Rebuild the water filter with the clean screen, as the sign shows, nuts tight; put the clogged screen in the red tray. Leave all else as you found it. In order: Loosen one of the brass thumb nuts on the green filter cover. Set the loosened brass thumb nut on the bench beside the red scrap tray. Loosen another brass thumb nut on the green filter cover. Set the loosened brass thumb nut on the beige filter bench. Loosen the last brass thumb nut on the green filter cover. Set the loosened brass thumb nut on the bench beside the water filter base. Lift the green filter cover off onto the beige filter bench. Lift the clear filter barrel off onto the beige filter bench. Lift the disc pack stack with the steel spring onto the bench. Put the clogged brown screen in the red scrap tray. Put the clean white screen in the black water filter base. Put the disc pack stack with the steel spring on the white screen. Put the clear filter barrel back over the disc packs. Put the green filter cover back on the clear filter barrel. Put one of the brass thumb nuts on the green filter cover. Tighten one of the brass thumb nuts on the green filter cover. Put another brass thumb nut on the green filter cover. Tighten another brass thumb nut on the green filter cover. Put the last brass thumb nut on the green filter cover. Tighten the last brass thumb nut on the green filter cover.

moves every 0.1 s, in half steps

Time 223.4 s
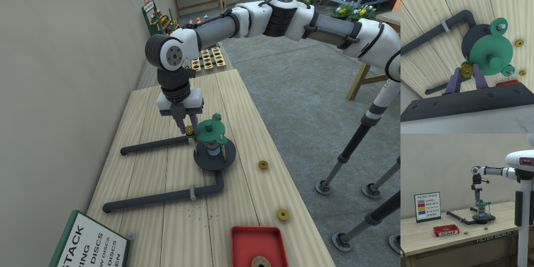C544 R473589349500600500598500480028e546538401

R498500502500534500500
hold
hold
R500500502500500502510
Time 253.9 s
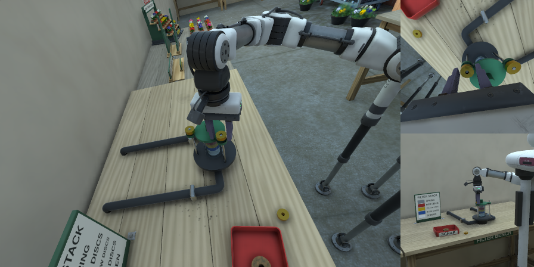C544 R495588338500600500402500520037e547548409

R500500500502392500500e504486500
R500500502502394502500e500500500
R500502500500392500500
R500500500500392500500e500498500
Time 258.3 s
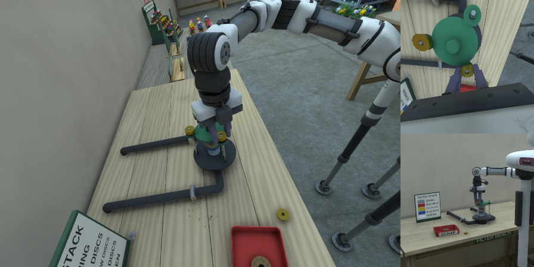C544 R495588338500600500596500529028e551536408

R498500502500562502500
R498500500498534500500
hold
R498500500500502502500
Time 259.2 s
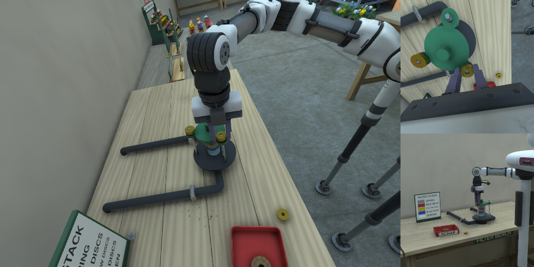C544 R495588338501600500600499499028e550537409

hold
R500500500
hold
R500500500500496502500
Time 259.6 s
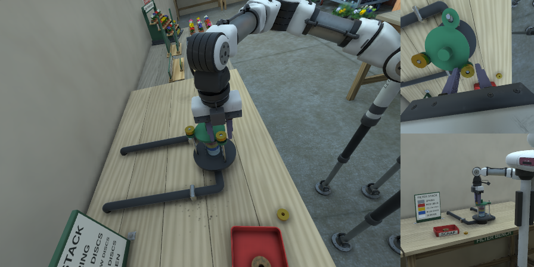C544 R495588338500600500600500500037e550537409

R500500500500478500500
R500500500500454500500
R500500500500426500500e496514502
R500500500500404500500
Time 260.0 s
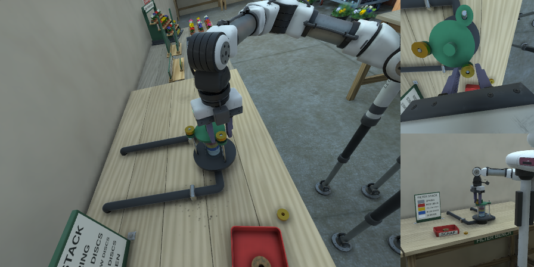C544 R495588338500600500595500532037e549539409

R500500500500394500500e494520501
R500502500502392500500
R500500500502392500500e492522499
R500500498500392500500e494516499
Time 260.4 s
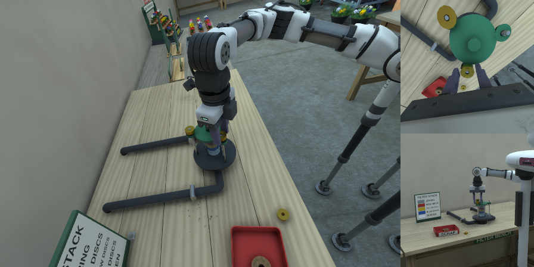C544 R495588338500600500543500590037e548544409

R500500500500392500500
R500500500500392500500
R500500500500392500500e496516500
R500500500502392500500
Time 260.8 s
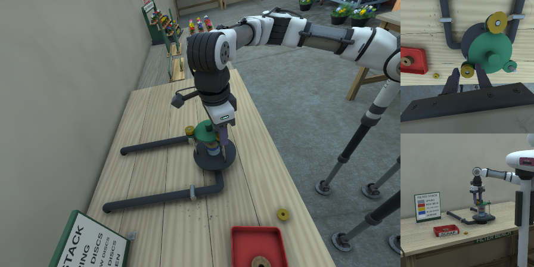C544 R495588338500600499465501594037e547548409

R500500500502392502500e504486500
R500500500500392500500e506484503
R500498502500392500500
R500500500500392500500e496514500
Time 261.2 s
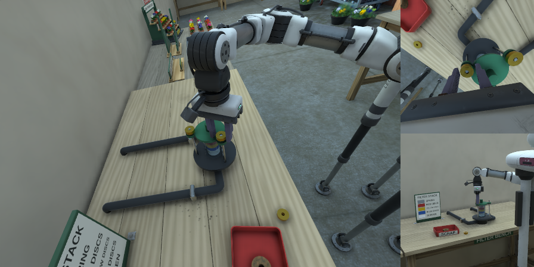C544 R495588338500600500408500540037e547548409

R500502500502392500500e502494500
R500500500502392500500e504484500
R500500500500392500500
R500500500500392500500e498512502
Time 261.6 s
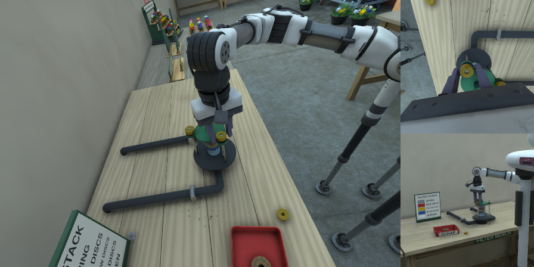C544 R495588338500600500408500461037e547547409

R500502500500392500500e500504500
R500500500500392502500e504484500
R500500500500392502500
R500498500502392500500e498508500
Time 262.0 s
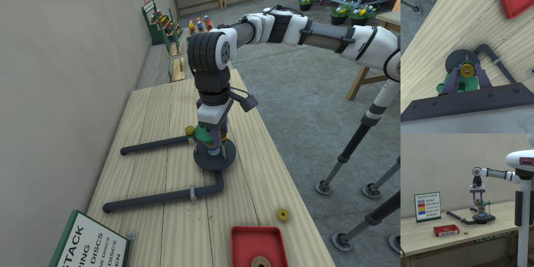C544 R495588338500600500464500407037e547547409

R500500500502392500500e496510498
R500500500500396500500
R500500500500414500500e498510500
R500500500500438500500
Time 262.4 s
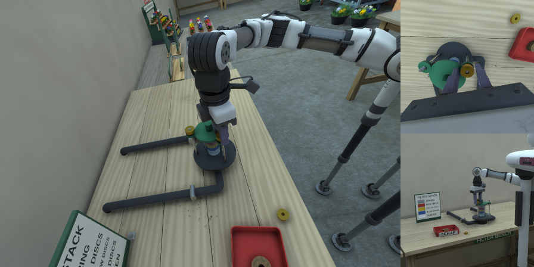C544 R495588338500600500536500407037e546550409

R500500500500468500500
R500500500500490500500
hold
R500500500500500500463
hold
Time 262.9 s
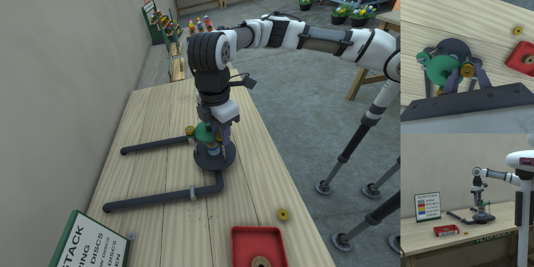C544 R495588338500600500550500413037e546550409

hold
hold
hold
hold
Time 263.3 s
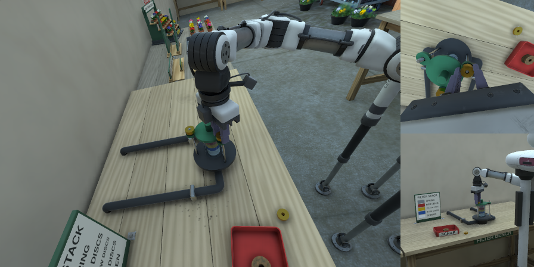C544 R495588338500600500550500413028e546550409

R500500500500504500500
R500500500500522500500e504488502
R500500500500546500500e510466503
R500500500500574500500e512460501
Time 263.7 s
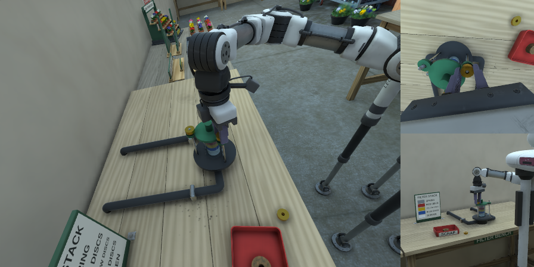C544 R495588338500600500527500404028e547547409

R500500500500596500500
R500500500500606500500e506478499
R500500500500608500500
R500500500500608500500
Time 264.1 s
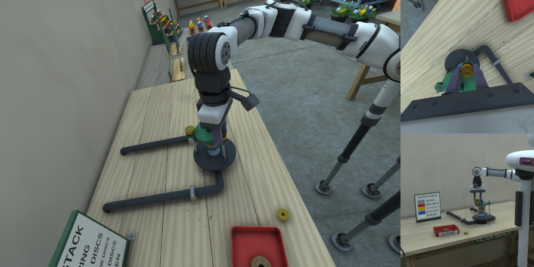C544 R495588338500600500452500412028e548542409

R500500500498608500500
R500500500498608500500e506484501
R500500500498608500500
R500500500500608500500e508476499
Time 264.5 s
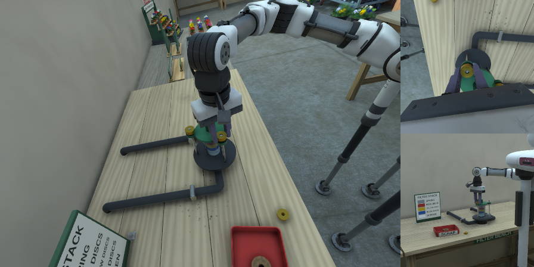C544 R495588338500600500403500474028e549539409

R500500498500608500500
R500500498498608500500
R498500500498608500500
R498500500500608500500e498508502
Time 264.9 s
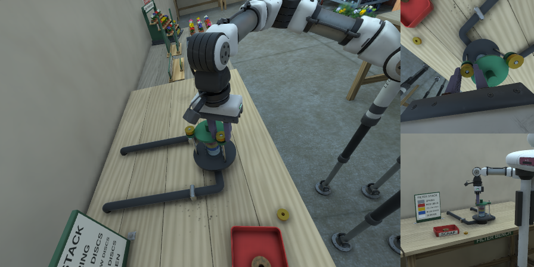C544 R495588338500600500414500552028e551535409

R498500500500608500500
R498502500498608500500
R498500500500610502500e500504502
R498502500500610500500
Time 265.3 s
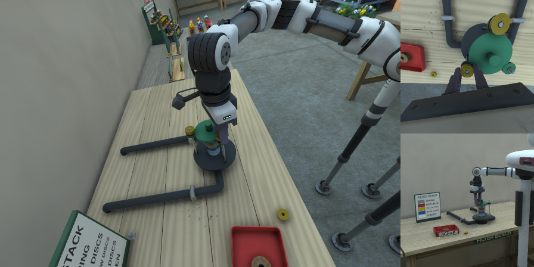C544 R495588338500600500478500598028e550536409

R498500500498608500500e500504502
R498500500498608502500e500504502
R498500500500608502500
R498500500498608500500e500500500
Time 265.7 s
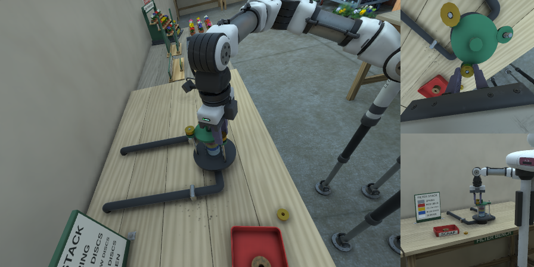C544 R495588338500600500555500583028e550536409

R498500500498608500500e500504502
R498500500500608502500
R498500500500604502500e502498502
R498500502500586502500e498510504
